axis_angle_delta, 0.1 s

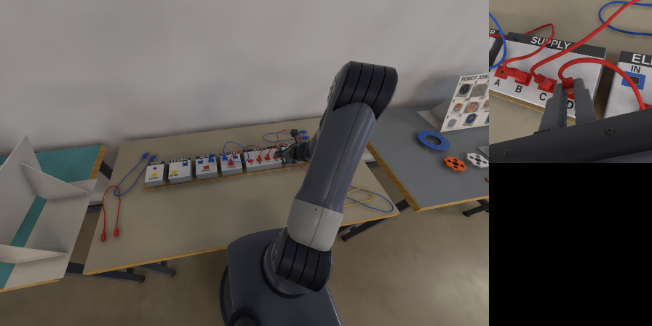R 521 -114 92, 60 35 -72, 51 -86 0, 12. Base. Head -10 54. Camera 13 140 770, 58 -10 -81, -18 -98 0

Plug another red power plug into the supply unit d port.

position: 0.0 0.0 -0.5; gripper: 0.0
base: 0.0 0.0 0.0
head: 0.1 0.0
